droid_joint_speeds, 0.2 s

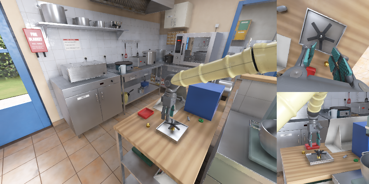R joints 135 19 42 99 -48 -62 -12, 742 -54 115, 0 0 -100, -89 46 0, 50. Torso joints 530. Base. Camera 141 17 551, 89 18 -42, 19 -98 0

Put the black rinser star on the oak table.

[0.07, 0.20, -0.12, 0.10, -0.06, 0.03, -0.08, 0.56, -0.004, 0.000, 0.000, 0.00]
